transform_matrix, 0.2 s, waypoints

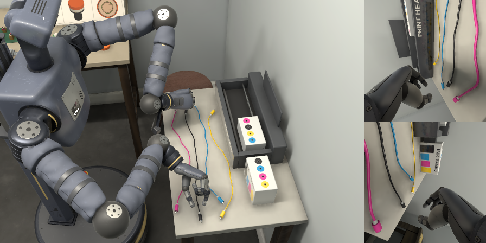R 548 -237 82, 18 -79 -59, 97 22 1, 11, tips 15 28 125, 15 65 126, 6 44 74, -10 40 66, -22 39 59. L 462 208 86, 0 81 -59, -100 0 0, 11, tips 15 -29 124, 15 -65 125, 6 -44 75, -10 -40 66, -22 -39 60. Base. Camera 595 -853 1190, -9 65 -76, 99 10 -3
right matrix: -0.126 0.975 0.184 0.548 0.573 0.223 -0.789 -0.237 -0.810 0.006 -0.586 0.082; gripper: 0.011; thumb: 0.015 0.028 0.125; index: 0.015 0.065 0.126; middle: 0.006 0.044 0.074; ring: -0.010 0.040 0.066; little: -0.022 0.039 0.059
left matrix: 0.002 -1.000 0.000 0.462 -0.587 -0.001 0.810 0.208 -0.810 -0.002 -0.587 0.086; gripper: 0.011; thumb: 0.015 -0.029 0.124; index: 0.015 -0.065 0.125; middle: 0.006 -0.044 0.075; ring: -0.010 -0.040 0.066; little: -0.022 -0.039 0.060
base: 0.000 0.000 0.000

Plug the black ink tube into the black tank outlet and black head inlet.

right matrix: -0.127 0.972 0.199 0.550 0.521 0.236 -0.820 -0.237 -0.844 0.000 -0.536 0.059; thumb: 0.015 0.028 0.124; index: 0.015 0.065 0.125; middle: 0.006 0.044 0.073; ring: -0.010 0.041 0.066; little: -0.021 0.039 0.060
left matrix: -0.001 -1.000 -0.002 0.460 -0.537 -0.001 0.844 0.208 -0.844 0.002 -0.537 0.059; thumb: 0.015 -0.028 0.124; little: -0.021 -0.039 0.060
